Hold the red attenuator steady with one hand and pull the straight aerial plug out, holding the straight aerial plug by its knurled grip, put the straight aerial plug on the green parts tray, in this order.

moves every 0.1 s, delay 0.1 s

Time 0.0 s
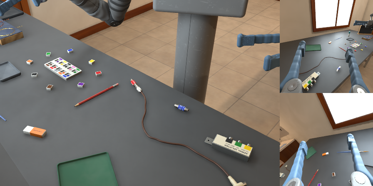C537 R407579462479507402407530522124e470630566 L564584401401507486487512598124e682606468

hold
R502504500500498501500 L495502503499502498500
R505509501500495502500 L488505508498505496500
R513516502501491504500 L478510514497509493500
R523523502501487506500 L470515520496513489500
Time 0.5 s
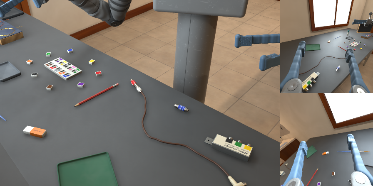C537 R408581463482507402406528519124e471630567 L561585402401510489490514599124e682605467

R533528502501484507500 L464518524496516487500
R540531502501483507500 L461520526495517486500e476498457
R546530502501483507500 L461520526495517486500e470501456
R549530502501484506460 L461521525494517485460e465501456
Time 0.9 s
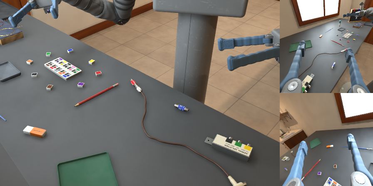C537 R420591463499507400402521502124e477629570 L549591410403524506511519598124e677604454

R550528501501486506460 L462522525494517485460
R550528500501487505460 L462523525495517485460
R551527500502487505472 L462523525495517486460
R551527499502487505500 L463524524495517486460
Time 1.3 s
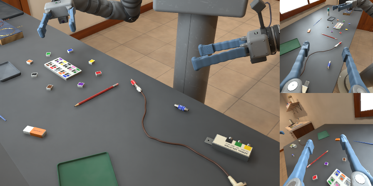C537 R436601464514508401402514487084e487628574 L536598419411540523533521592089e665604439

R551526498502488505500e526493509 L463524524494517486472e448495462
R551526497501489504500 L464525524494517485500e446494465
R551526497501490504500 L465526524494517485500
R550526496501490504500 L466527524494517485500
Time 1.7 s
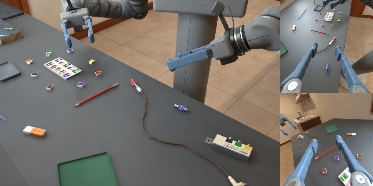C537 R454609463527510404404508474057e497626577 L523607427426556537554519582056e648603426

R550526495501490504500 L467528524494517486500
R551525494501490504500 L467529524495517486500
R551525493501491504500 L469530523495517486500
R550525493502491504500e519493504 L470531523494517486500e437489487
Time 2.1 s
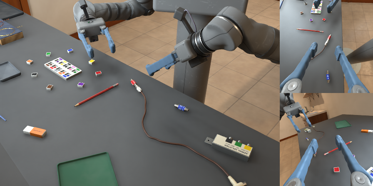C537 R471618461536512408407504464057e505623580 L511617435445569547573512568056e628599417

R547524492502492503500 L474530522494516487500e441490492
R542522492501493503500 L477528520495514488500e447492497
R534518493501494502500 L483524515495511490500
R526514495 L488519511496508492500
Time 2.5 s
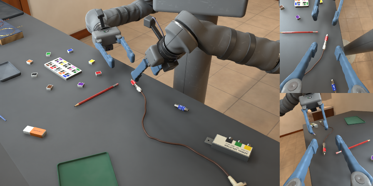C537 R487626459543514411410501456057e512621580 L503627442465579551585504552056e608595413

R517509497501497501500 L493513508497505495500
L496507504499503498500
hold
hold
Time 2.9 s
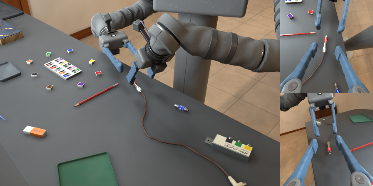C537 R493629458546515412411500454057e515620581 L500631444473582551588500547056e599594413

hold
R500501499501500500471 L500501500500500500472
R501506495503500501500 L499507500
R503513491505501503500 L498514501
R504520489508501504500 L497521503500501500500
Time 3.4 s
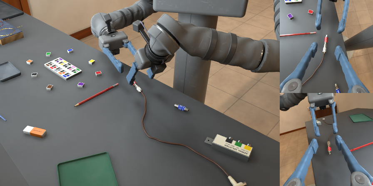C537 R493630457546516413411500453050e514620581 L500632444473582551589500546056e599594413

R504525489509501505500 L497525505
R503524491509501504500 L497523506
R502521494507501504500 L497518505e498514508
R501515496505501503500 L498513504
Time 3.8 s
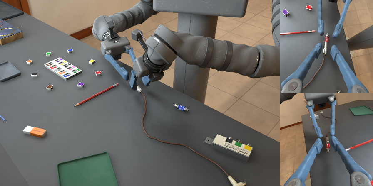C537 R494637454544526414411500454028e512622579 L499639446474582551589500545028e598598415

R501510497504500502500 L499509502
R501506498 L499506501
R501504499
L500502501
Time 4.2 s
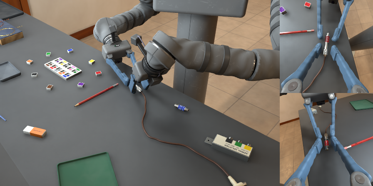C537 R495641452543532416411500455028e512623578 L498643447474582551589500545028e598601417

hold
R500502500501500500490
R500502500501500500490
R500502500500500500490
hold
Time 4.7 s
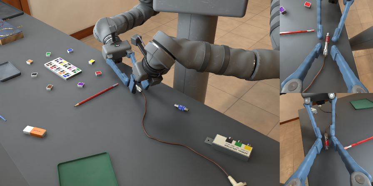C537 R495641452543533416411500455027e511623578 L498643447474582551589500545028e598601417

R500502500500500500482
R500502500
hold
hold
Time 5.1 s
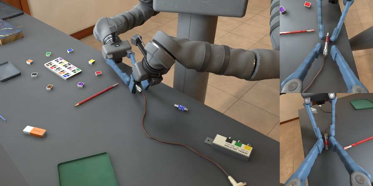C537 R495641452543532416411500455018e511623578 L498643447474582551589500545028e598601417

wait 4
L500502501500500500490
L500502501500500500490
L500502501500500500490
hold
hold
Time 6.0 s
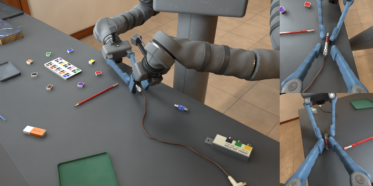C537 R495641452543533416411500455013e511623578 L498643447474582551589500545025e598601417

L499502500500500500481
hold
hold
L500501499
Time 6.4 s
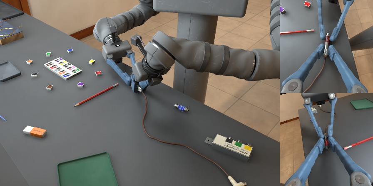C537 R495641452543533416411500455013e511623578 L498643447474582551589500545011e598601417

L501500497
L502499494
L504499491
L505499489
L506499486
L507498485
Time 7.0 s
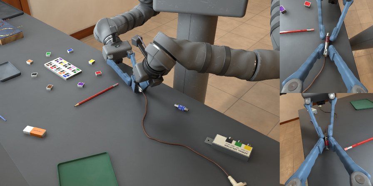C537 R495641452543532416411500455013e511623578 L499643446474581552589500545011e598601417

L507495484
L505494490
hold
hold
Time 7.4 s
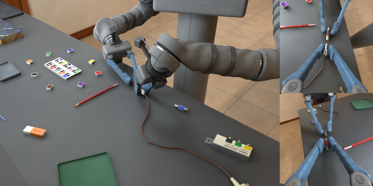C537 R495641452543532416411500455013e511623578 L501642441474582551589500545011e600599416

hold
hold
hold
hold
R500501501500500500516 L497493500500497500500
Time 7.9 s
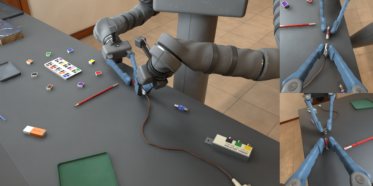C537 R495641452543533416411500455013e511623578 L501641440474582551589500545011e601599415

R500500501 L494484498500494500500
L489475491500489500500e500489494
L483470483500485500500e498486493
L477469472500481500500e495484493
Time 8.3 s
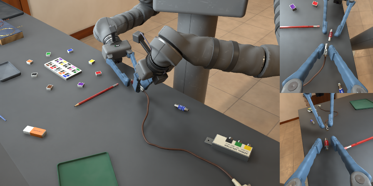C537 R495641452543533416411500455028e511623578 L499636439470582549585500553011e601597414

R500499500 L473471462500478500500e492482493
R500496499498500499500 L471476455500477501500e491484494
R499489498495501498500 L470481451500476501500e489486496
R495477496491501496500e506503494 L470485449500476501500
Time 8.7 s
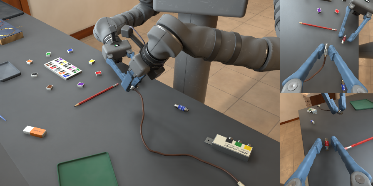C537 R495641452543531415411500455029e511623578 L490627426459582540569499572011e598591412

R489466494488502494500e505506491 L470490448500476501500
R480460492488503494500e500510487 L472494446499476501500
R471459491489505495500 L472497445499476500500
R465462490491506496500 L473500445499476500500
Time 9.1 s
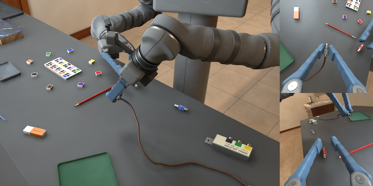C537 R490630450542518411410500457029e513625576 L480623408449582528547499588011e593587411

R462467490493507497500 L473502445499476500500e482477497
R465474491495506498500 L474505445499476500500e484464493
R471480493496505499500 L476508444498476501500e483456493
R481488495498504499500 L478512442498476501500e478458497
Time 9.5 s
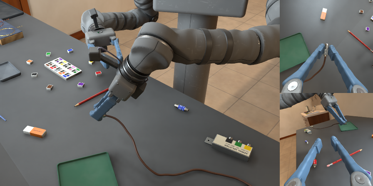C537 R478619447536510407407500463029e508630570 L471624390445582513521498598011e586579410

L480516442499476501500e472466503
L484521443499476500500e467476509
L487525446498477500500e465489514
L492527455498481500500e468502516
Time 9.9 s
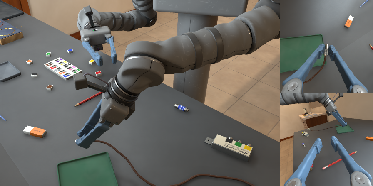C537 R475617446534509406406500466029e506632568 L465630371443582498494498600011e577567411

L497528466498487500500
L501525478
L503522488499497500500
L503515494
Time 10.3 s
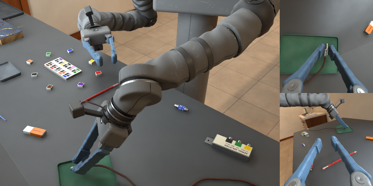C537 R475617446534509406406500466029e506631568 L464638360444582489480499598011e567569416

L502510498
hold
hold
hold
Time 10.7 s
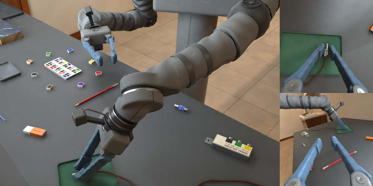C537 R475617446534509406406500466029e506631568 L465642359444582488479500598011e566572417

hold
L500500500500500500513
hold
hold
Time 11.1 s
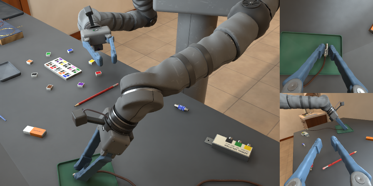C537 R475617446534509406406500466029e506631568 L465642359444582488479500598011e565572417

hold
hold
hold
L501496500
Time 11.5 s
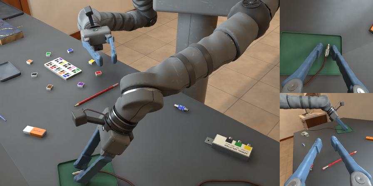C537 R475617446534509406406500466029e506631568 L465642359444582488479500598024e565572417

L503489500
L507478502
L511468505e528462479
L517462507500500500520e531441478
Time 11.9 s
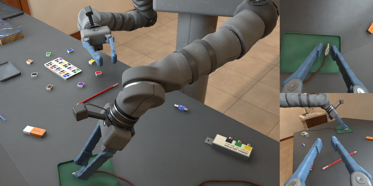C537 R475617446534509406406500466029e506631568 L466637359444582488479500598024e568570415

L526460510e532425482
L534461513e534423488
L535466513e532433494
L531473512e527449498
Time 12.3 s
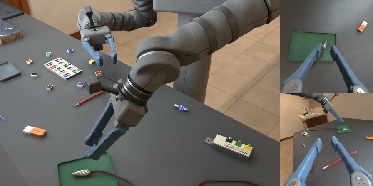C537 R475617446534509406406500466029e506631568 L474624363443581487479501598027e579548409

L520483509
hold
hold
hold
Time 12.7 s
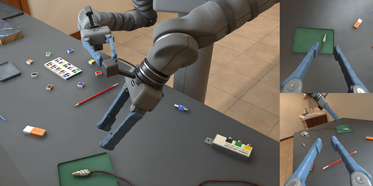C537 R475617446534509406406500466029e506631568 L481618366444582488479500598044e587534408

hold
hold
hold
L501500500
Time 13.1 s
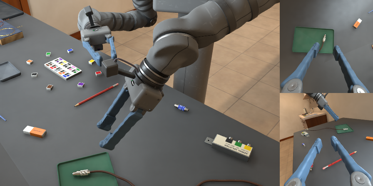C537 R475617446534509406406500466029e506631568 L480618366444582488479500598044e587534408

hold
hold
L500500500
hold
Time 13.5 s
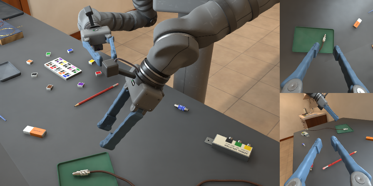C537 R475617446534509406406500466029e506631568 L481618366444582488479500598044e587534408

done
